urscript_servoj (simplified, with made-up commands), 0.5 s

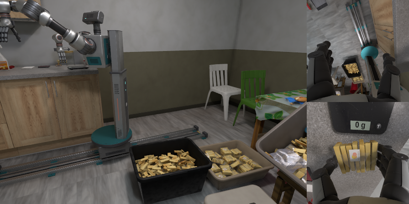R joints 109 40 -105 94 -76 86 101, 542 -199 1004, 1 0 -100, -64 77 -1, 89, tips 0 -57 145, 23 50 147, 0 50 147, -23 51 147. L joints 140 39 -121 86 126 -97 129, 591 339 1214, 0 0 -100, 0 -100 0, 126, tips 0 76 145, 23 -74 147, 0 -74 147, -23 -74 147. Torso joints 646. Base. Camera -562 1682 1205, 6 -94 -33, -100 -6 0
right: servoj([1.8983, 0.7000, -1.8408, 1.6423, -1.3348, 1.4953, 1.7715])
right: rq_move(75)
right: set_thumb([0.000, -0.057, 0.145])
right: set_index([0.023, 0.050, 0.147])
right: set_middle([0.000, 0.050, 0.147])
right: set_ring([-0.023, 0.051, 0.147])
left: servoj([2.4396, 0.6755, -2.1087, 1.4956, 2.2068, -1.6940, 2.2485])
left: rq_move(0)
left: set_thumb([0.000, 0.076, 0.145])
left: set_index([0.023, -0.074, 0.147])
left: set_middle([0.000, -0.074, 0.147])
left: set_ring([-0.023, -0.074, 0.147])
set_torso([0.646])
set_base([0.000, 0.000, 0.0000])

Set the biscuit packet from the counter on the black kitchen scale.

right: servoj([1.9763, 0.9742, -1.8665, 2.0074, -1.3487, 1.5201, 1.8646])
right: rq_move(105)
right: set_thumb([0.000, -0.047, 0.146])
right: set_index([0.023, 0.044, 0.147])
right: set_middle([0.000, 0.044, 0.147])
right: set_ring([-0.023, 0.045, 0.147])
left: servoj([2.4398, 0.6754, -2.1091, 1.4959, 2.2059, -1.6943, 2.2485])
set_base([0.000, 0.000, 0.0001])
